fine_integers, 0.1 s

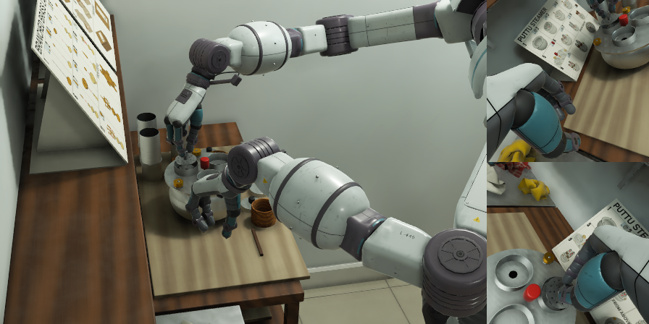R 795 -41 195, 0 0 -100, 60 80 0, 0, tips 21 44 154, 24 71 155, 8 55 82. L 660 304 205, 0 0 -100, -87 49 0, 33, tips 22 -31 153, 34 -84 155, 9 -84 154. Base. Camera 452 1608 1174, 10 -85 -52, -99 -12 1
79481,-4142,19496,-9956,-29745,-1,0,2099,4407,15364,2409,7140,15539,847,5475,8153,66037,30414,20534,15898,-27072,-3,3269,2198,-3108,15350,3370,-8408,15453,912,-8426,15436,0,0,0

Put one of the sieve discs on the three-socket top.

79689,-3902,18802,-9722,-29045,98,58,2299,5107,15164,2508,6382,15317,847,5574,8053,66030,30393,20545,15889,-27057,-35,3255,2184,-3122,15349,3419,-8464,15470,932,-8417,15477,-7,5,-2
